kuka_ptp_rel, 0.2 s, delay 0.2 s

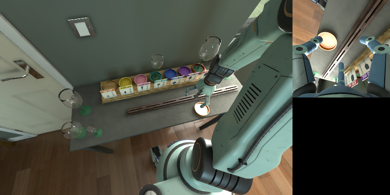R joints 30 15 135 9 25 -38, 276 -169 117, -1 1 -100, 100 0 -1, 105, tips 0 -60 147, 52 30 147, -52 30 147. Torso joints 286. Base. Head -14 62. Camera 34 195 717, 45 -11 -88, -24 -97 0

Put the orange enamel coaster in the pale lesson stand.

PTP_REL {A1 3.24, A2 3.49, A3 0.36, A4 3.46, A5 -3.46, A6 -6.79}
GRIP(104.8)
